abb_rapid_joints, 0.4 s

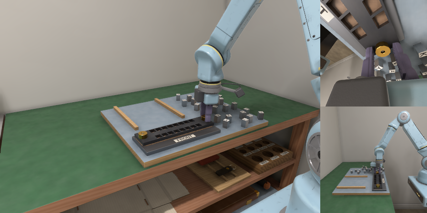R joints 29 29 25 124 -33 36 -66, 463 -67 61, 0 0 -100, 94 -33 0, 33. Torso joints 524. Camera -37 391 363, 81 -46 -37, -50 -87 0
MoveAbsJ [29.1,29.4,24.8,124.2,-32.7,35.8,-66.4], vmax, fine, tool0;
g_MoveTo 33.0;
Set_torso [524.3];

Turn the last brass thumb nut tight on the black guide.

MoveAbsJ [40.2,32.8,37.4,123.2,-45.6,40.5,-111.6], vmax, fine, tool0;
